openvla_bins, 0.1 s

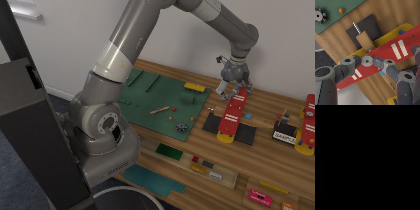R 316 -43 1039, 1 74 68, 86 -35 36, 22, tips 0 -24 175, 30 95 176, 0 21 177, -30 95 176. Base. Camera 1636, -2 -74 -67

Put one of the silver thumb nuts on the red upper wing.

140 133 126 128 126 126 13 128 128 128 128 128 128 128 128 128 128 128 128 128 128 128
